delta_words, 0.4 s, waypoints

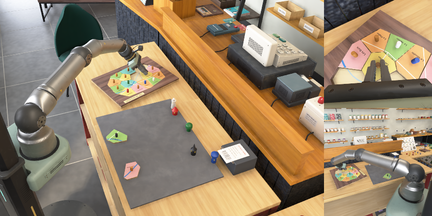R -83 1096 1612, 63 78 -3, -6 0 -100, 10. Base. Camera 1134, 1 65 76, 100 -1 0

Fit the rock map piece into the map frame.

R right 0 open 20 B500500500
